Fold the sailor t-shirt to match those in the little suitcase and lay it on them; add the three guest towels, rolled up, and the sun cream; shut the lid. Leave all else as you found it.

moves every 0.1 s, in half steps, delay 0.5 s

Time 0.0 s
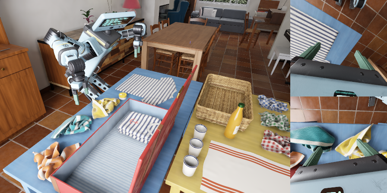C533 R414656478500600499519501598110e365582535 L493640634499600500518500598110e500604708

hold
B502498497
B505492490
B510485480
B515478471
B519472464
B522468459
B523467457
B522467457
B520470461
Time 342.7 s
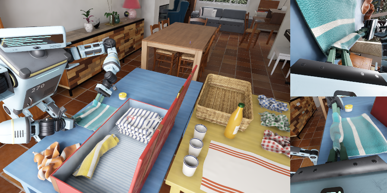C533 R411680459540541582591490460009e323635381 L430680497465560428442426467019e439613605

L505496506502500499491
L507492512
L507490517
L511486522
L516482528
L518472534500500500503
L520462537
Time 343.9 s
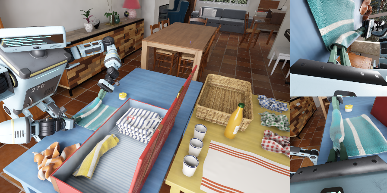C533 R411680459540541582591490460009e323635381 L434674506465560428442426466013e435611612

L500500500
L500500500500500500503
hold
hold
hold
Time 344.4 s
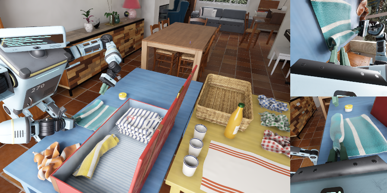C533 R411680459540541582591490460009e323635381 L436667511465560428442426467010e431609619

L497486502
L494474505
L492470506
L492474503
L496484501
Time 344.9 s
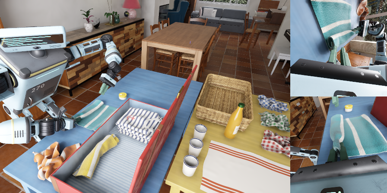C533 R411680459540541582591490460009e323635381 L436667511465560428442426467013e431609619

hold
hold
hold
L500500500500500497500
L503502500499502496500
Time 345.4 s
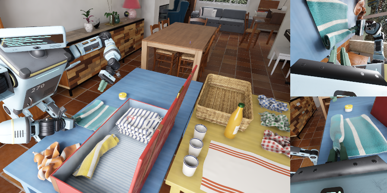C533 R411680459540541582591490460009e323635381 L435661512465560428441426467013e429604620

L504502499497504492500
L509506499496506488500
L512506499496508481500
L513508498493510478500
L515508497493512473500
L520510497492512469500
L522510496491516464500e500498500
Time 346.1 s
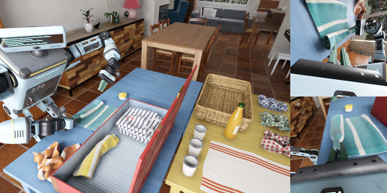C533 R411680459540541582591490460009e323635381 L435661511466561428438428469013e429603619

L525510494491518460500
L528508494490520455500
L530508493489522451500
L531506492488524447500
L533504491489528444500
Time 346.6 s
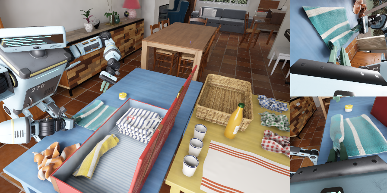C533 R411680459540541582591490460009e323635381 L439663511473564428421443479013e429604620

L536502491488530439500
L536500491488530437500
L536496491490532433500
L536492488491534427500
L537488486492534424500
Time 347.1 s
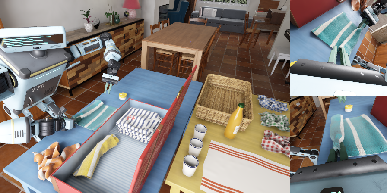C533 R411680459540541582591490460009e323635381 L447666509487566426402482501013e430606619

L534486485492536421500
L532482486493536419500
L529478486493536416500
L525474487495538412500
L522472486498536410500
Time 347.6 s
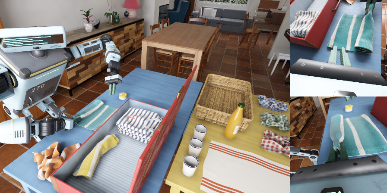C533 R411680459540541582591490460009e323635381 L457665507504561421415543529013e430609620

L518470487499536407500
L511468487499536407500e501516502
L506468488499534404500
L502468489500534401500
L496468491500534401500
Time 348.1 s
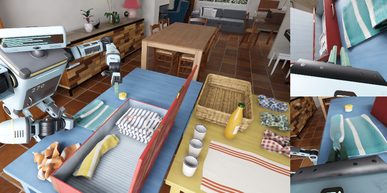C533 R411680459540541582591490460009e323635381 L465660503519547414484588545013e431613620

L490468490500532398500
L484474492501530400500
R500500500 L479476495500528401500e498516507
L475480496499528400500e498516504
L472484498499526400500e498516504
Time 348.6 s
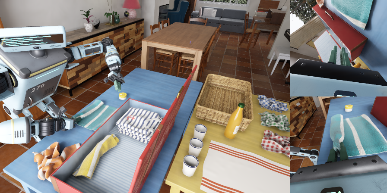C533 R411680459540541582591490460009e323635381 L468651500523528407571560536013e431617621

L468488501497526401500e498512504
L465496503495526402500
L464500504496526404500
L463506507496524406500
L464508509494524408500
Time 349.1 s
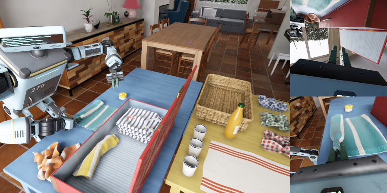C533 R411680459540541582591490460009e323635381 L462644497512510401593463507013e430621622

L465514510494524410500
L465520510495526415500
L467524512494526418500
L471526514492524421500
L473528517492526424500
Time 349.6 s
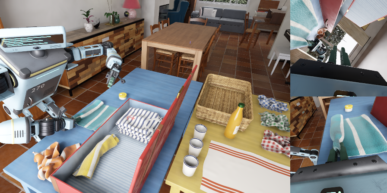C533 R411680459540541582591490460009e323635381 L452643499493505400527404493013e430625624

L476530518493526429500
L480532517493524433500
L483532517494524438500
L486532518495524442500
L487532517494522445500
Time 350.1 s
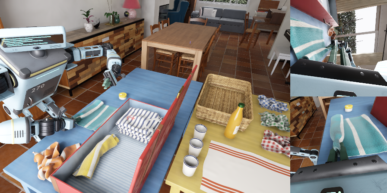C533 R411680459540541582591490460009e323635381 L443649502476512404449414502013e429628625

L489530515495522449500
L490528517497522455500
L495526516496520461500
L496524515497518465500
L497522512498516470500
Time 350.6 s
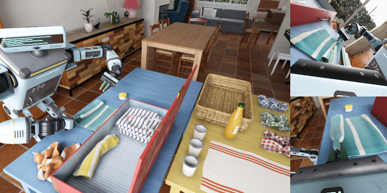C533 R411680459540541582591490460009e323635381 L438658507466526410412458522013e428630626

L498520511498514474500
L500516510499510478500
L499512508500508483500
L499510506501508487500
L500508503499506491500
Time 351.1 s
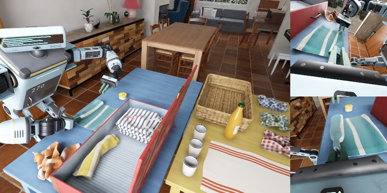C533 R411680459540541582591490460009e323635381 L436665511461536415408493539013e427631627

L500504503
hold
hold
hold
L498506494502500499540
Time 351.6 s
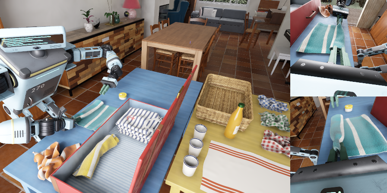C533 R411680459540541582591490460009e323635381 L436669513461543419413511548013e427631627

L495512489502500499540
L492516486500500503540
L493518483498498504540
L492520479498498507540
L489522478498498507533
L487524475
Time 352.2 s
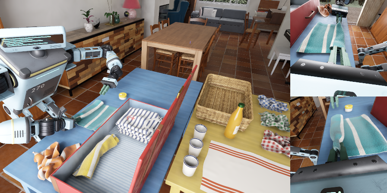C533 R411680459540541582591490460009e323635381 L436670513461544419414513549014e427632627

L486526473
L484526472
L487522472
L488518477
L493512483
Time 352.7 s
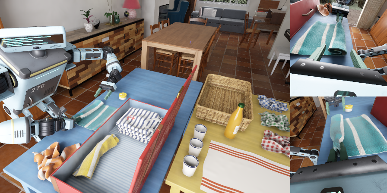C533 R411680459540541582591490460009e323635381 L434675508460541418413510548086e429635623

L496506491
hold
hold
L500500503500500500460
L500500503498500501460
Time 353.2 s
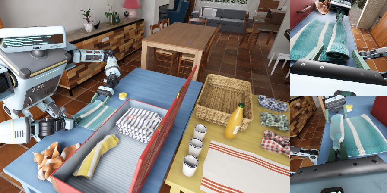C533 R411680459540541582591490460009e323635381 L430681501460541418413510548090e432639618

L500500500498500501460
L500500500500500500460
L500498500500500500490
L500496500500500500490
L500494500500500500490
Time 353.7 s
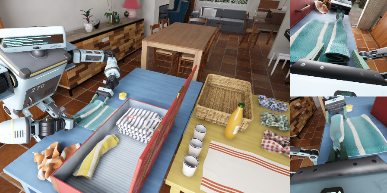C533 R411680459540541582591490460009e323635381 L429682500460541418413510547082e433639617

L500494500500500500490
L500496500500500500490
L500498500500500500490
L500498500500500500490
L501500502500500500490
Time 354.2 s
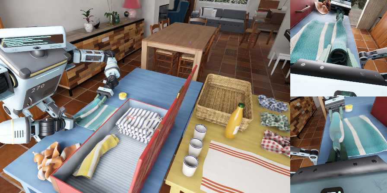C533 R411680459540541582591490460009e323635381 L429682500460540418413510547039e433639617

L501500502500500500490
L500500500500500500491
L500500500500500500491
L500502500500500500495
L500502500500500500495
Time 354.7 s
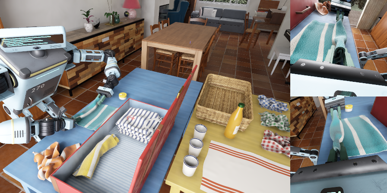C533 R411680459540541582591490460009e323635381 L429681500460540418412510547019e433639617

hold
hold
R497486500505504506500 L505486496505496506500e505482496
R497474500509508516500 L508472494511492515500
R500468500509510519500 L506466495510490517500
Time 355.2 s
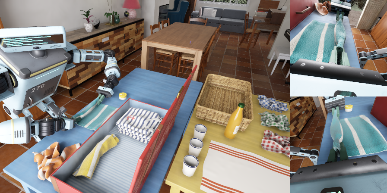C533 R411680459540541582591490460009e323635381 L429681500460540418413510547009e433639617

R502466499510510520500 L503466498510490520500
R503462498517512523500 L504464499507488527500
R505460496523514525500 L506462498506486532500
R508460497526514526500 L506460498506486535500
R508460497526512526500 L505458496504488536500
R508460497526512526500 L506460495503488535500
